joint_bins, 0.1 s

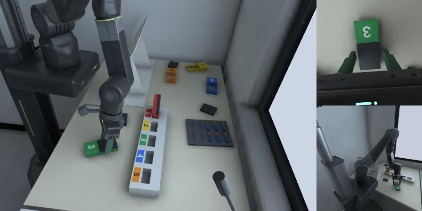R joints 31 59 108 -28 22 145, 342 -282 28, -17 -10 -98, -51 86 1, 61. Torso joints 536. Base. Camera 593 -806 675, -11 76 -64, 98 19 5

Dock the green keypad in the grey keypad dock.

123 131 125 117 142 142 142 128 128 128 128
